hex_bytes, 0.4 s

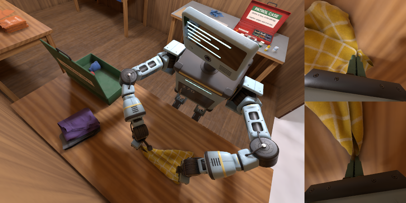R 20 928 314, 1 100 0, -56 0 -83, 2. L 272 926 144, 1 100 0, -26 0 -97, 2. Base. Camera 941, 9 81 58, 99 -11 0

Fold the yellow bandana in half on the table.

8037F6763800800800FFF80580176A7FE7FF82EFFC800800800
